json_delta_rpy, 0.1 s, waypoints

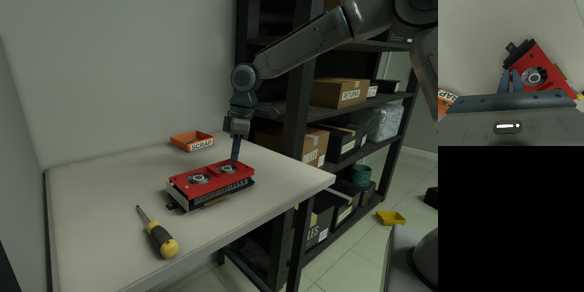R 574 46 69, 10 6 -99, -58 82 -1, 7. Base. Camera 228 559 332, 58 -74 -35, -78 -62 0

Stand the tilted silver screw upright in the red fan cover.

{"arm": {"position": {"x": -0.5, "y": -0.2, "z": 0.8}, "rotation": {"roll": 2.3, "pitch": -5.3, "yaw": -0.1}, "grip": 0.00}, "base": {"forward": 1.0, "left": 0.0, "turn_left": 0.0}}
